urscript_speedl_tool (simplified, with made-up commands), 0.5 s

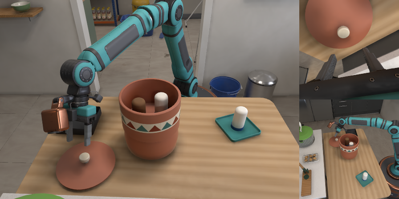R -258 569 529, -9 89 -44, 92 -10 -38, 63. Camera 705, -2 61 79, 100 3 0

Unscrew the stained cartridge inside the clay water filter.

speedl(in_tool([-0.078, 0.031, -0.170, 0.06, -0.10, 1.79]), a=5)
rq_move(109)
